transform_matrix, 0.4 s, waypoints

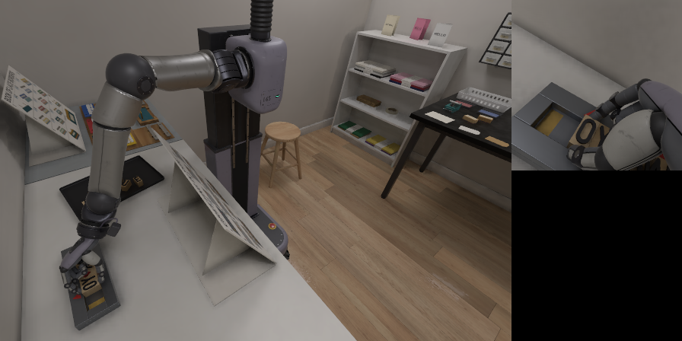R 267 -654 834, 47 0 -89, 0 -100 1, 20, tips 13 17 104, 13 60 105, 6 37 53, -8 37 47. Base. Camera 705 -529 1416, -60 49 -63, 61 79 4
matrix: 0.885 0.005 0.465 0.267 0.008 -1.000 -0.004 -0.654 0.465 0.007 -0.885 0.834; gripper: 0.020; thumb: 0.013 0.017 0.104; index: 0.013 0.060 0.105; middle: 0.006 0.037 0.053; ring: -0.008 0.037 0.047
base: 0.000 0.000 0.000

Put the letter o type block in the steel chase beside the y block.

matrix: 0.886 0.004 0.464 0.266 0.007 -1.000 -0.004 -0.654 0.464 0.007 -0.886 0.840; gripper: 0.024; thumb: 0.013 0.013 0.104; index: 0.013 0.064 0.106
